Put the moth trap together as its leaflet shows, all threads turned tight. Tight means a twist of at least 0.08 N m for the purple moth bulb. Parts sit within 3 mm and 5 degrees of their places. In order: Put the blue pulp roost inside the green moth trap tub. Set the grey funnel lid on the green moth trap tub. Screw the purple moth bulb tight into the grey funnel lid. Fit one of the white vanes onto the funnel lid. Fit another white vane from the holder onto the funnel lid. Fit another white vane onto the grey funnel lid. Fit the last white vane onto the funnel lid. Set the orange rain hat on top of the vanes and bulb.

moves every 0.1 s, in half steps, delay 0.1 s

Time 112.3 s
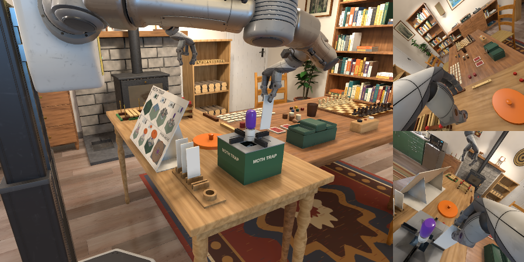C520 R566552480487599499454495589002t517540634i525557636m507558635r489544567e538491391 L489526565500600500424500435047t513481634i525418635m506418635r489456571e396459594

R498498494
R496498494
hold
hold
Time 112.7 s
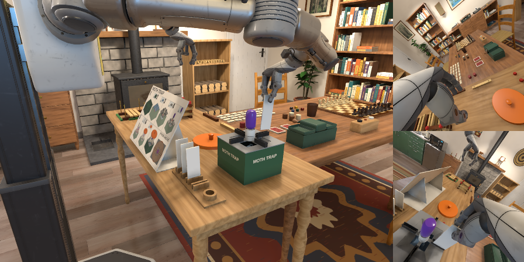C520 R565552480487599499454495589002t517540634i525557636m507558635r489544567e538491391 L489526565500600500424500435047t513481634i525418635m506418635r489456571e396459594

hold
R494502499502506504500
R490506501505512508500
R492512501504510506500
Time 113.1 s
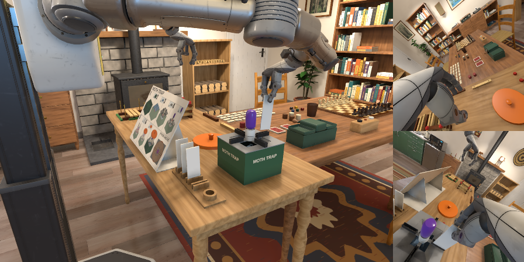C520 R565553480486599500455494589002t517540634i525557636m507558635r489544567e538491390 L489526565500600500424500435047t513481634i525418635m506418635r489456571e396459594

R496514498
R498514498
R498512498
R502506500
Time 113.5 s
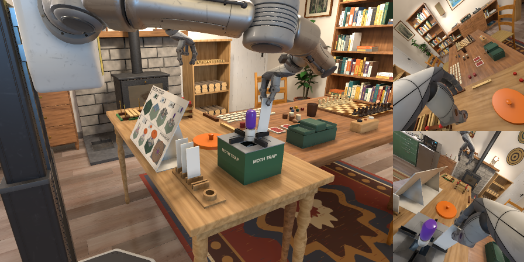C520 R564556480484599502459491591002t517540634i525557636m507558635r489544567e537494389 L489526565500600500424500435047t513481634i525418635m506418635r489456571e396459594

R506502501
R502500502502500498500
R496500498504502496500
R491504493503502494500
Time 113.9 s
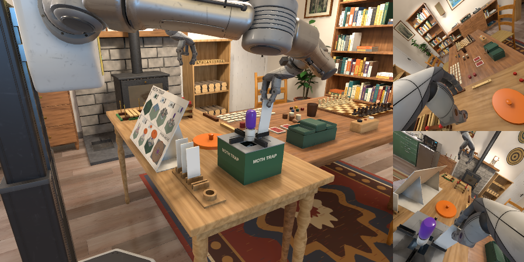C520 R565557481484599503459491591002t517540634i525557636m507558635r489544567e537495389 L489527565500600500424500435047t513481634i525418635m506418635r489456571e396459594

R487506489505500490500
R483508489505498490500
R483508489505498490500
R485506491505486494500
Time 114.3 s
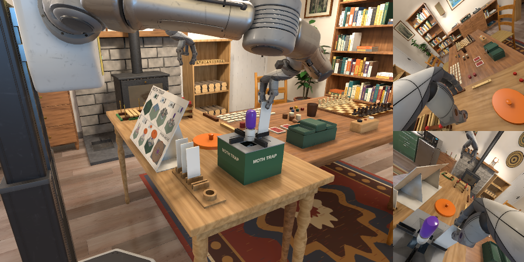C520 R563559479491599506459491591002t517540634i525557636m507558635r489544567e537495383 L489526565500600500424500435047t513481634i525418635m506418635r489456571e396459594

R489504493504474496500
R494504497502480498500
hold
R498502498500498500500
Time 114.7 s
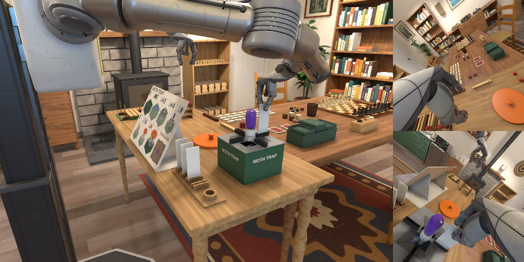C520 R562560479493600507448490585001t517540634i525558636m507558635r489544567e537496385 L489527565500600500424500435047t513481634i525418635m506418635r489456571e396459594

hold
hold
hold
R498500498t500499500i500501500m500501500
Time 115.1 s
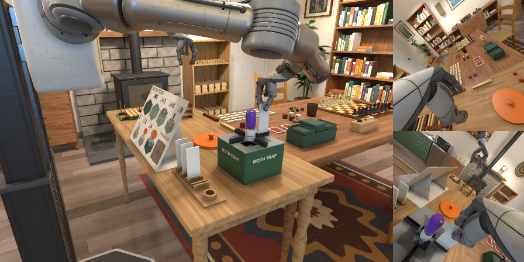C520 R562560479493599507447490584001t517540634i525558636m507558635r489544567e537496385 L489526565500600500424500435047t513481634i525418635m506418635r489456571e396459594

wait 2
Rt500499500i500501500m500501500
hold
Rm500501500
Rt500499500i500501500m500501500
Rt500498500
Rt500498500m500501500
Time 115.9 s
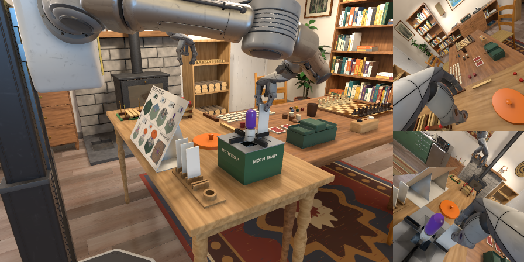C520 R562560479493600507447490584007t516537634i525560636m507560635r489544567e537496385 L489526565500600500424500435047t513481634i525418635m506418635r489456571e396459594

Rt499497500i500501500
Rt499497501m500501500
Rt499496501
Ri500501500m500501500
hold
Rm500501500
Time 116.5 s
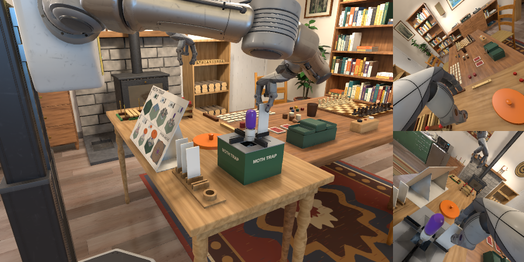C520 R562560479493600507447490584013t516533635i525562636m507562635r489544567e537496385 L489526565500600500424500435047t513481634i525418635m506418635r489456571e396459594

Ri500501500
Rm500501500
hold
R498498498500498500500i500501500m500501500
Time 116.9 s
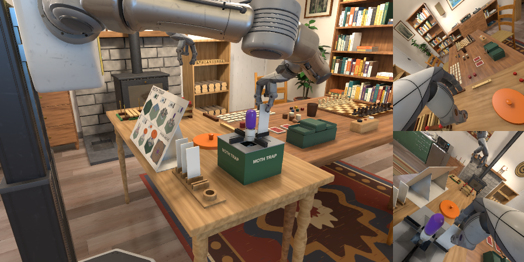C520 R562560479493600507447490584014t516533635i525562636m507563635r489544567e537496385 L489526565500600500424500435047t513481634i525418635m506418635r489456571e396459594

hold
R498496498500502500500m500501500
R498484496i500501500
R498470496m500501500
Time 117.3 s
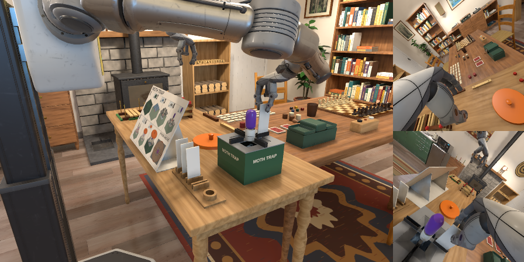C520 R562559479493600507448490585015t516533635i525563636m507564635r489544567e537496385 L489526565500600500424500435047t513481634i525418635m506418635r489456571e396459594

R498454498
R498448498i500501500m500501500
R498456498m500501500
R498470498m500501500
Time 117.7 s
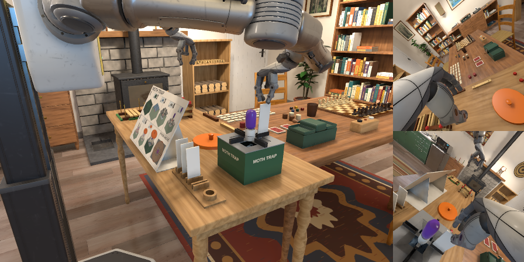C520 R561550478493600507448490585016t516533635i525564636m507565635r489544567e537491383 L489526565500600500424500435047t513481634i525418635m506418635r489456571e396459594

R500484500i500501500m500501500
R500492498m500502500
hold
Ri500501500
Rm500502501
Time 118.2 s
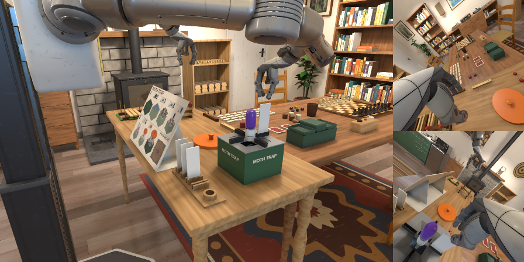C520 R562548478493600507448490585018t516532635i525566636m507567635r489544567e537489383 L489526565500600500424500435047t513481634i525418635m506418635r489456571e396459594

hold
R494498497t500502499m500499500r500499504
R479500490
R458502481
R433512467500500498500t500501500e492494451
